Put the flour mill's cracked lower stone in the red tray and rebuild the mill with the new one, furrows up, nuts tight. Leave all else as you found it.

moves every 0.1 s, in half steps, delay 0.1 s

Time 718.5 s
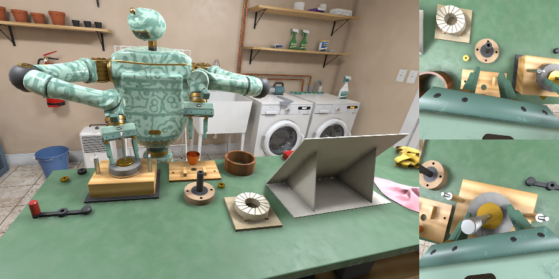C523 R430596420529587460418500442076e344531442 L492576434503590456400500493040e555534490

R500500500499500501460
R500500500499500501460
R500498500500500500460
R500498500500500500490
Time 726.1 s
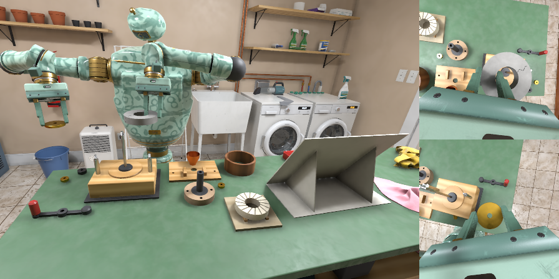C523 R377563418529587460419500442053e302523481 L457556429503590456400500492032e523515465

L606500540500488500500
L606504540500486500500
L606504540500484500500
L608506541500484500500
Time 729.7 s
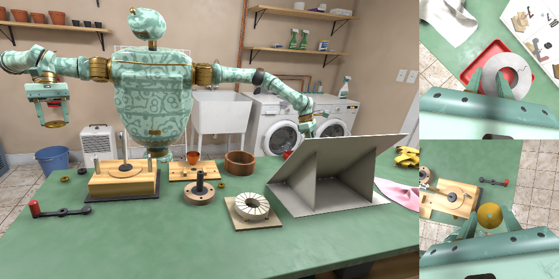C523 R377563418529587459419500442053e302524481 L631603491533590473435501424032e567530558

hold
L497496497497500500500
L496502499
L494512500
L492528500499500501500
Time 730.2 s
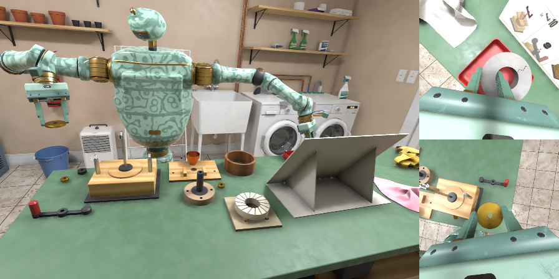C523 R377563418529587459419500442053e302524481 L631603491534590472435500424032e567530558

L487544499
L487554499
L492556500
L497546500
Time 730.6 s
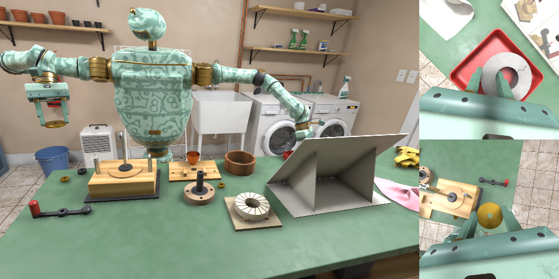C523 R377563418529587459419500442053e302524481 L629616490533590472435500424032e568531553

L499526501
L499508501
hold
hold
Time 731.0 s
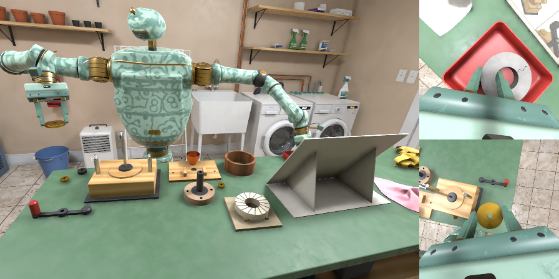C523 R376563418529587459419500442053e302523481 L629619490533590472435500424032e568532551

hold
L499508501500500500510
L499508501500500500508
hold
hold
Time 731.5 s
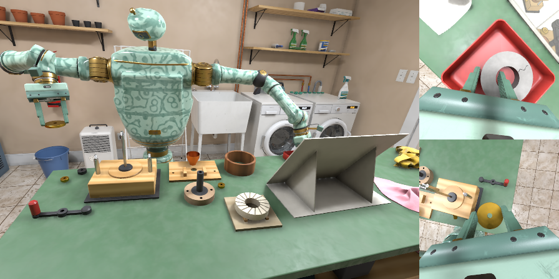C523 R377563418529587460419500442053e302524481 L629620490533590472435500424040e568532551

L497492503
L494482506
L489466509e492496534
Re499494501 L482448513e486496551
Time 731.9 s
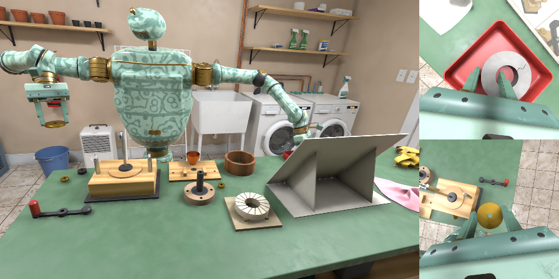C523 R377563418529587459419500442053e302524481 L628616491533590472435500424040e568531555

L469438506499500501504
L457440489
L445450468500502500500
L433456445500506500500
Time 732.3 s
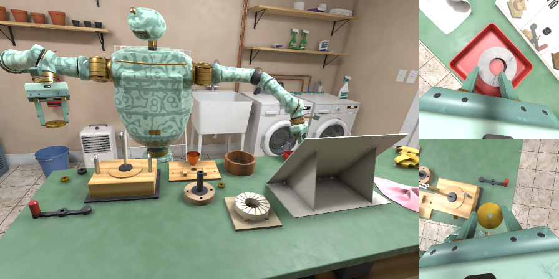C523 R377563418529587459419500442053e302523482 L619604489533590471435499424044e565530563

L423462433501510501500
L420468427501512501500
L422474426500516500500
L423478422500518500500
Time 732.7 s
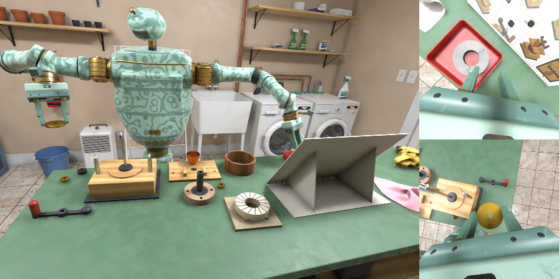C523 R377563418529587459419500442053e302523481 L605598477531590469430500429044e566529561

L423482422499518501500
L423484422499518501500
L422486423500518500500
L423486422500518500500
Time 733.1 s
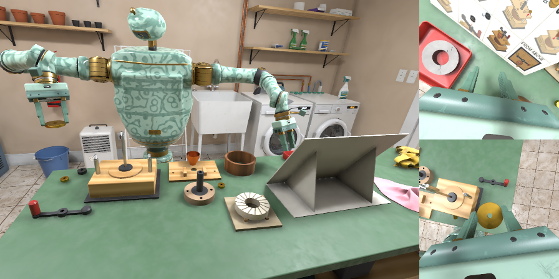C523 R377563418529587459419500442053e302523481 L589594460527590465421500438044e568529552

L424490420500516500500
L424492420500516500500
L423494422500518500500e502504421
L424494423499518501500e498496422
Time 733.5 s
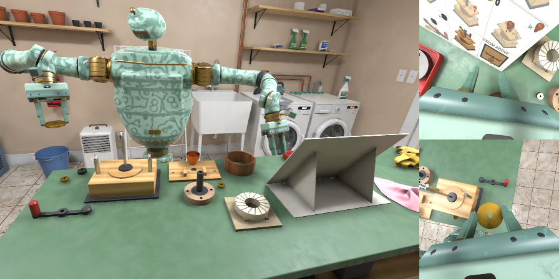C523 R377563418529587459419500442053e302523481 L570592441522590462413500450044e570531533

L424496420499518501500e492498417
L426500419500518500500
L424504420500518500500
L426506421500516500500
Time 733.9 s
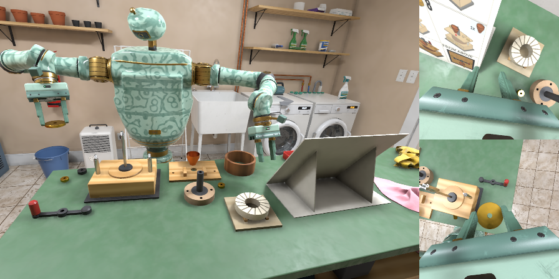C523 R377563418529587459419500442053e302523482 L554592424517590460408500462044e567531515

L427508420499516501500
L429512419497512500500
L431516419499510499500
L434522421
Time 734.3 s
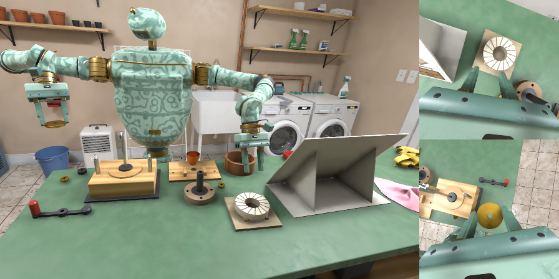C523 R377563418529587459419500442053e302523481 L540595409513590458405500470044e562533501

L447528431499504501500e451512427
L466530447
L484524468
L494514486499500499500
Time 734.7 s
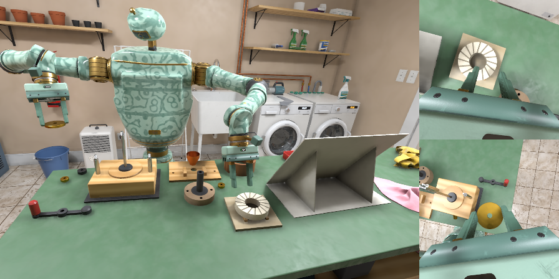C523 R377563418529587460419500442053e302523481 L530601396511590458404499472044e550536485

hold
hold
hold
L503510497
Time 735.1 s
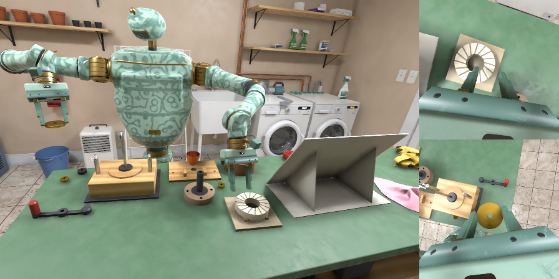C523 R377563418529587459419500442053e302523482 L530602395512590458404500472044e550537484

L503520494
L501532490
L501538487
L503542486
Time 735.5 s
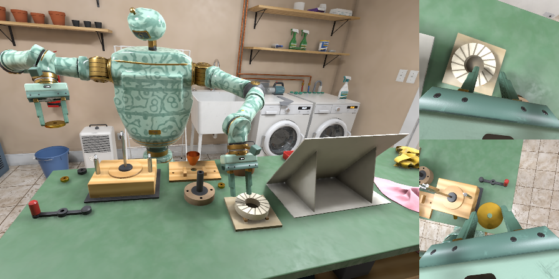C523 R377563418529587459419500442053e302523482 L530608393512590458404500472044e548540482

L504538484
L506530486
L503522489
hold
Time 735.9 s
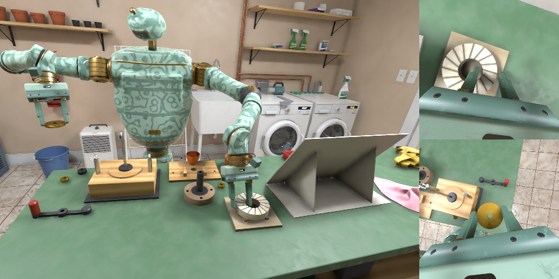C523 R377563418529587459419500442053e302523482 L531615390512590458404500472044e544544480

L500502500
hold
L501500501500500500460
L500500500500500500460
